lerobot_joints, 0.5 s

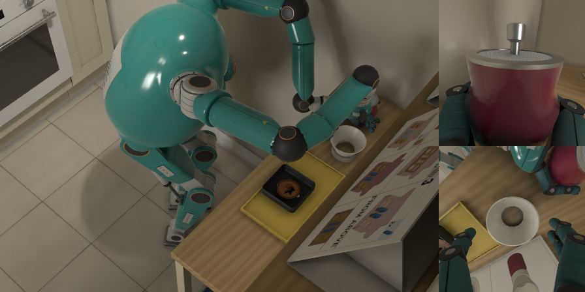R joints 113 71 -71 95 -79 95 -149, 538 -233 101, 0 0 -100, 94 33 0, 124, tips 0 -71 146, 12 70 146, -12 70 147. L joints 137 3 -137 87 -152 80 62, 646 -94 38, 99 -9 -5, -9 -100 -1, 50, tips 0 38 144, 12 -29 145, -12 -29 145. Torso joints 394. Base. Camera 153 -1380 1516, 0 61 -80, 100 3 2
{"right_j1.pos": 113.0, "right_j2.pos": 71.3, "right_j3.pos": -71.4, "right_j4.pos": 94.7, "right_j5.pos": -78.9, "right_j6.pos": 95.5, "right_j7.pos": -149.2, "right_grip.pos": 98, "right_thumb_x.pos": 0.0, "right_thumb_y.pos": -71.1, "right_thumb_z.pos": 145.7, "right_index_x.pos": 11.5, "right_index_y.pos": 69.7, "right_index_z.pos": 146.5, "right_middle_x.pos": -11.5, "right_middle_y.pos": 69.9, "right_middle_z.pos": 146.6, "left_j1.pos": 136.9, "left_j2.pos": 3.1, "left_j3.pos": -137.4, "left_j4.pos": 86.9, "left_j5.pos": -151.9, "left_j6.pos": 79.5, "left_j7.pos": 62.1, "left_grip.pos": 40, "left_thumb_x.pos": 0.0, "left_thumb_y.pos": 38.2, "left_thumb_z.pos": 143.9, "left_index_x.pos": 11.5, "left_index_y.pos": -28.8, "left_index_z.pos": 144.8, "left_middle_x.pos": -11.5, "left_middle_y.pos": -29.1, "left_middle_z.pos": 144.9, "t1.pos": 393.7, "forward.pos": 0.0, "left.pos": 0.0, "turn_left.pos": 0.0}

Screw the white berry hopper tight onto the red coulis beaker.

{"right_j1.pos": 109.1, "right_j2.pos": 70.8, "right_j3.pos": -72.2, "right_j4.pos": 96.1, "right_j5.pos": -81.6, "right_j6.pos": 91.6, "right_j7.pos": -148.7, "right_grip.pos": 98, "right_thumb_x.pos": 0.0, "right_thumb_y.pos": -71.1, "right_thumb_z.pos": 145.6, "right_index_x.pos": 11.5, "right_index_y.pos": 69.6, "right_index_z.pos": 146.3, "right_middle_x.pos": -11.5, "right_middle_y.pos": 70.0, "right_middle_z.pos": 146.1, "left_j1.pos": 137.0, "left_j2.pos": 3.2, "left_j3.pos": -137.4, "left_j4.pos": 87.0, "left_j5.pos": -151.9, "left_j6.pos": 79.4, "left_j7.pos": 62.0, "left_grip.pos": 28, "left_thumb_x.pos": 0.0, "left_thumb_y.pos": 16.3, "left_thumb_z.pos": 139.3, "left_index_x.pos": 11.5, "left_index_y.pos": -14.5, "left_index_z.pos": 142.4, "left_middle_x.pos": -11.5, "left_middle_y.pos": -13.4, "left_middle_z.pos": 141.2, "t1.pos": 393.7, "forward.pos": -0.1, "left.pos": 0.0, "turn_left.pos": 0.0}
